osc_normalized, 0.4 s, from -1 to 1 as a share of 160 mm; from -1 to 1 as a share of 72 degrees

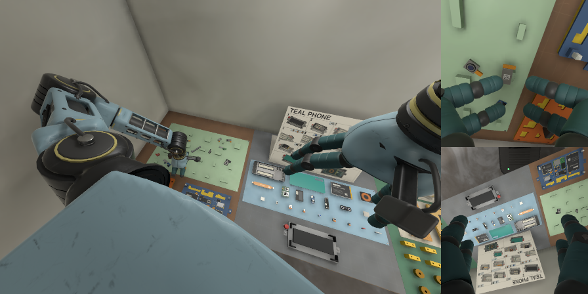R 280 -54 488, 0 0 -100, 0 100 0, 112, tips 19 -66 131, 19 66 131, -19 66 131, -19 -66 131. L 242 389 44, -9 14 -99, -85 -53 1, 22, tips 19 19 109, 19 -20 109, -19 -18 109, -19 18 109. Base. Camera 109 43 718, 43 32 -84, 60 -80 0

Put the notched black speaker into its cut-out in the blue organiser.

[0.000, 0.000, 0.000, 0.000, 0.000, 0.000, -1.00, 0.000, 0.000, 0.000, 0.000, 0.000, 0.000, 0.000, 0.000, 0.000, 0.000, 0.000, 0.000, 0.200, 0.640, 0.020, -0.002, 0.001, 0.071, 0.61, 0.000, 0.000, 0.000, 0.000, 0.000, 0.000, 0.000, 0.000, 0.000, 0.000, 0.000, 0.000, 0.000, 0.000, 0.000]
